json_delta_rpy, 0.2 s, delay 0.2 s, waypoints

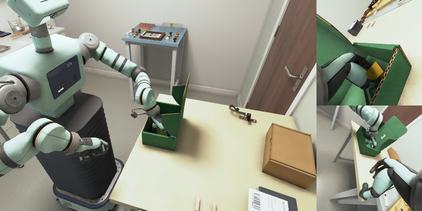R 385 -255 130, 0 0 -100, 68 73 0, 21, tips 14 16 90, 14 63 91, 5 37 62. L 543 0 20, 0 0 -100, -94 33 0, 36, tips 13 -14 104, 17 -62 105, 3 -62 105. Base. Camera 704 -556 677, -23 74 -63, 95 31 1

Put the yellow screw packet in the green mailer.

{"right": {"position": {"x": 0.2, "y": 0.5, "z": 0.0}, "rotation": {"roll": -0.5, "pitch": 0.0, "yaw": 0.2}, "grip": 0.28, "thumb": {"thumb_x": 0.0, "thumb_y": 0.1, "thumb_z": -0.1}, "middle": {"middle_x": 0.0, "middle_y": 0.4, "middle_z": -0.5}}, "left": {"position": {"x": 1.9, "y": 0.6, "z": -4.0}, "grip": 0.50, "thumb": {"thumb_x": -0.1, "thumb_y": 3.2, "thumb_z": 0.1}, "index": {"index_x": 0.0, "index_y": -2.6, "index_z": 0.0}, "middle": {"middle_x": 0.0, "middle_y": -2.4, "middle_z": -0.1}}, "base": {"forward": -0.7, "left": 0.2, "turn_left": 0.0}}
